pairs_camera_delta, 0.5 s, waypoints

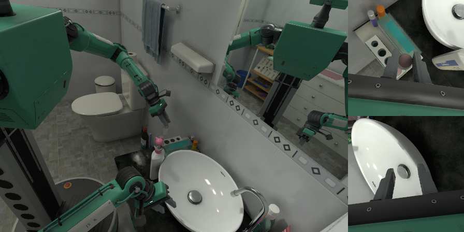R -24 331 676, 52 64 56, -84 50 20, 40. L -38 35 1006, 47 82 32, -36 51 -78, 23. Base. Camera 852, 13 -79 -60

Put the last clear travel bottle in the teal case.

R: position x=+0 y=+0 z=+0 | L: position x=+16 y=+26 z=+61 rotation rx=+0.2 ry=-3.2 rz=-2.7 grip=-5 | base forward=+0 left=+0 turn_left=+0.0
